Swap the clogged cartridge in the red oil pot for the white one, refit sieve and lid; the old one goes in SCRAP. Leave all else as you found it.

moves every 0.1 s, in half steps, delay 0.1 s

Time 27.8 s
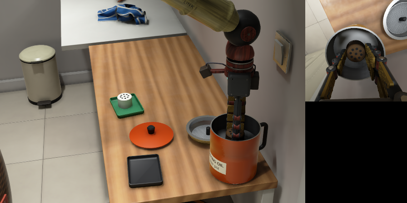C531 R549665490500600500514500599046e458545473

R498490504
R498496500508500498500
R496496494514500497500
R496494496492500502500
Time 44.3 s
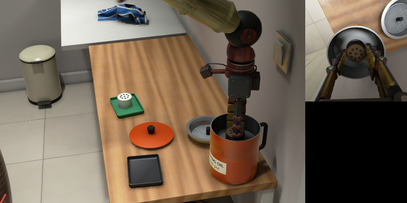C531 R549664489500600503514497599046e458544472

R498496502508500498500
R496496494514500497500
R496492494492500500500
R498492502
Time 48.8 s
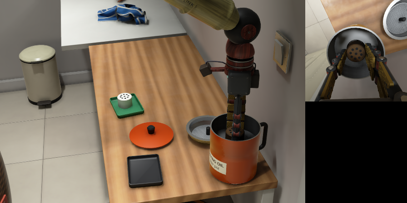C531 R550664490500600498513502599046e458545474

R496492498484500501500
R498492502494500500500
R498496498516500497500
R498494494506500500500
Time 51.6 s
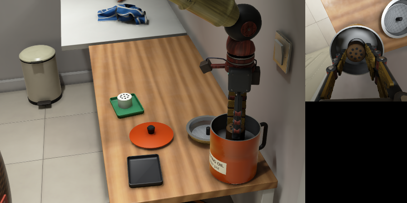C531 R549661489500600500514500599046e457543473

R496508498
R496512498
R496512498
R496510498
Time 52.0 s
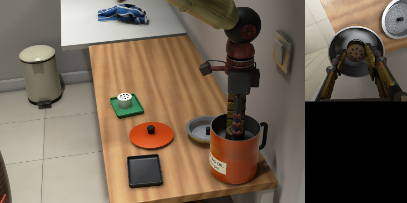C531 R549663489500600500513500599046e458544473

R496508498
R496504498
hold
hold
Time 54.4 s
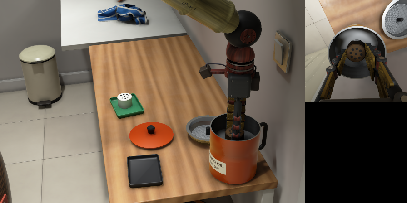C531 R549664489500600500514500599046e458544473

hold
R498492496492500502500
R498492502486500501500
R498496500508500498500
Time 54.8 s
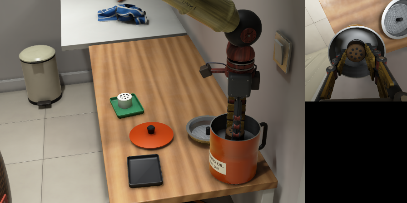C531 R549663489500600500514500599046e458544473

R496494494514500497500
R496492496492500500500
R496492502486500501500
R496496502508500500500
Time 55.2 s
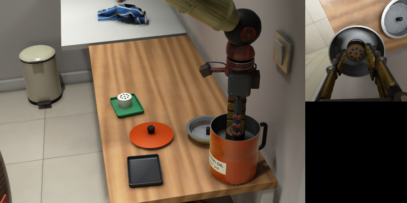C531 R549662489500600500514500599046e457544473

R498494496514500499500
R498492496492500502500
R498494502486500501500
R498494500508500498500
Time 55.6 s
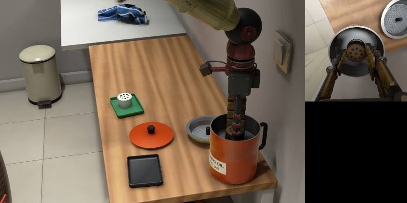C531 R549662489500600500513500599046e458544473

R496494494514500497500
R496490496492500500500
R498492504482500503500
R498496504496500500500
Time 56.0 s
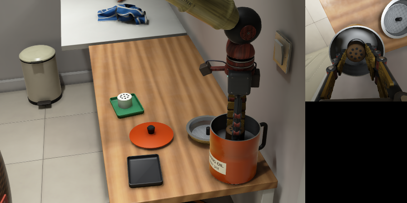C531 R549661489500600500513500599046e457543473

R498496496508500498500
R494494492508500498500
hold
hold
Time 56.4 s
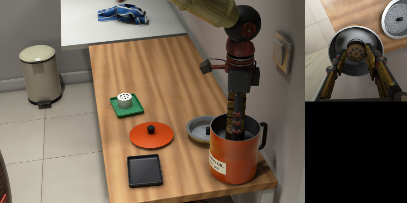C531 R549661489500600500514500599046e457543473

hold
R498486500
R496472498
R490452497
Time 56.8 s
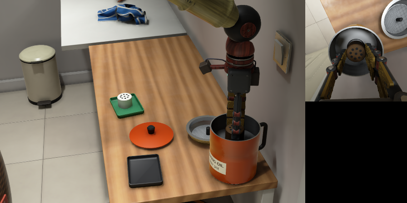C531 R549661489500600500514500599046e457543473

R478440497
R454440497
R426454498
R406472497500500502500
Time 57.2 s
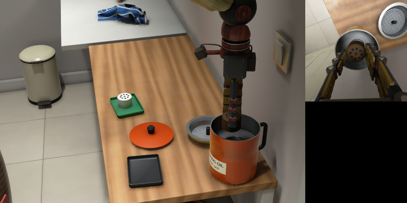C531 R545650489501600500514500599046e451533473

R398482496
R394496496
R396504496
R396516496
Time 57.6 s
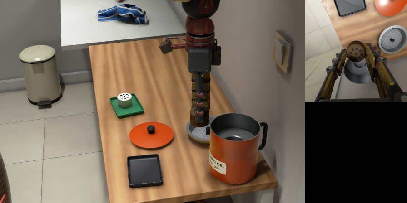C531 R523647489501600500514500599046e438519472

R400526496
R406542497
R416556497
R432572498
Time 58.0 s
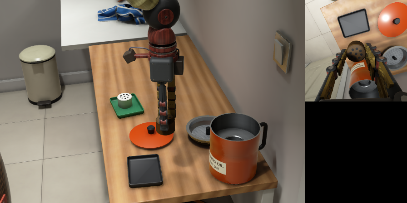C531 R502654488501600500514500599046e428513471

R450582497
R466582498
R480570499
R490548497
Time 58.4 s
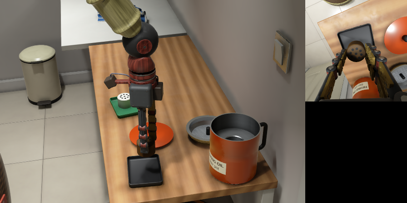C531 R491671488500600499514501599046e431518473

R496528498
R498510498
hold
hold
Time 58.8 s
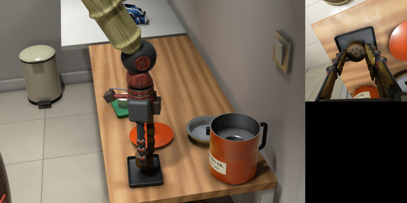C531 R490679488500600499514501599046e435523474

R498506500
R498516500
R496524498502500500500
R498524498502500500514
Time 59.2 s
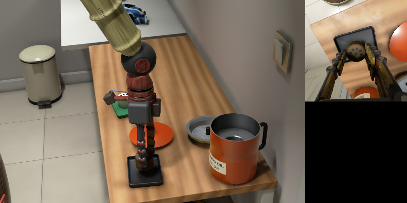C531 R490681488500600499514501599046e436524475

R498520498
R498512500
R498504500
hold
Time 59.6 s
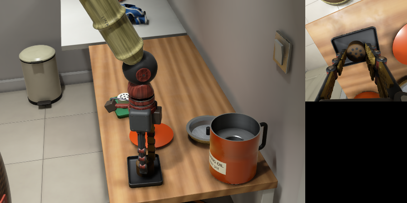C531 R490686488499600500514500599046e438528475

hold
hold
hold
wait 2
R496486498
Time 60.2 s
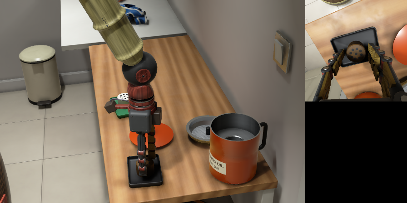C531 R490687488500600500514500599060e439528475

R496474500500500500508
R498456508
R495446520
R489448545
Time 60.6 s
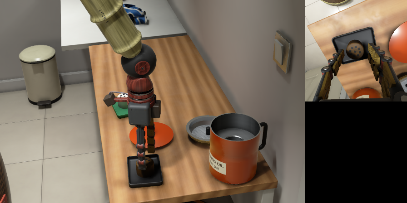C531 R490680489500600500514500599060e436525475

R484458573
R481472593
R478484599
R478490601
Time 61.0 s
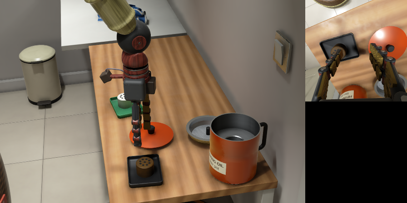C531 R487673506500600500514500599068e430520482

R478492601
R478492601
R476496599
R476496601
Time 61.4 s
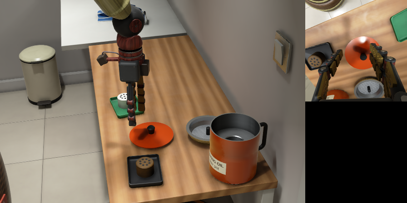C531 R482672528500600499514501599068e427521493

R476498601
R478498601
R478500601
R476504599
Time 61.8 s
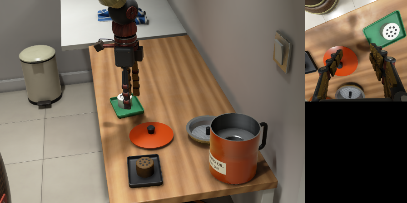C531 R478672550500600499514501599068e424525505

R476508597
R481514585
R484518567
R490520541
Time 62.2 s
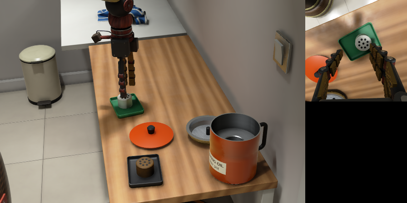C531 R474676570499600499514501599068e422531517

R493516520
hold
R498498498
hold
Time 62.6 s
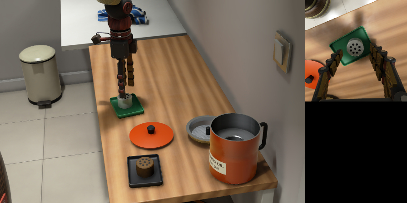C531 R473679575499600500514500599068e422536521

hold
R496506498
R494514496500500498500
R494522496
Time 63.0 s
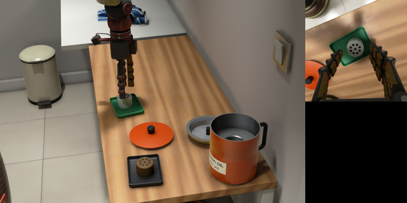C531 R473680574499600500514500599068e422536521

R494524496500500498468
R496522496
R498514498
R498506500
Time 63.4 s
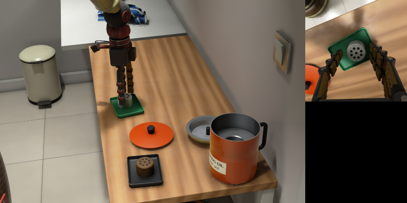C531 R472685574500600500514500599066e423539522

R496500498
hold
hold
hold
